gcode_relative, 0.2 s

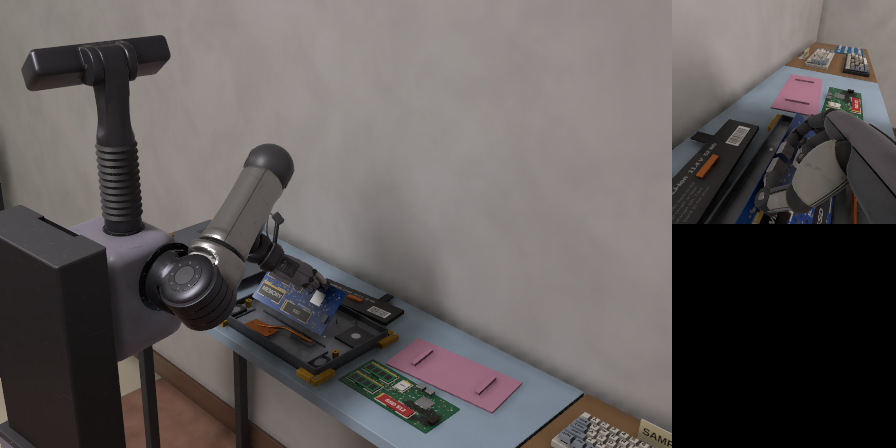R 521 -33 96, 70 -6 -71, -9 -100 0, 21, tips 14 16 91, 14 62 91, 5 38 53, -9 36 47. Base. Camera -699 -1060 991, 70 57 -43, 64 -77 3

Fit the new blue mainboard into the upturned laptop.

G91 G1 X7.7 Y-0.7 Z-11.8 A0.5 B3.9 C-0.2 S5.8
